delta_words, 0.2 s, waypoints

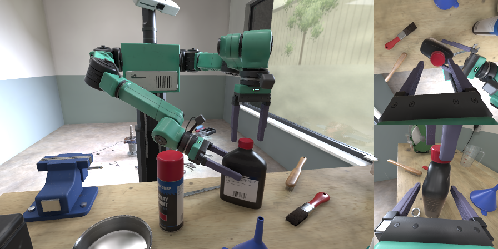R 143 274 498, 90 37 -24, -26 1 -97, 80. L 164 181 499, -1 100 0, -99 -1 -13, 64. Camera 375, 0 28 96, 100 -1 0

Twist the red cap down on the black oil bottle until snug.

R left 31 up 13 away 8 tipaway 0 L left 4 up 24 away 11
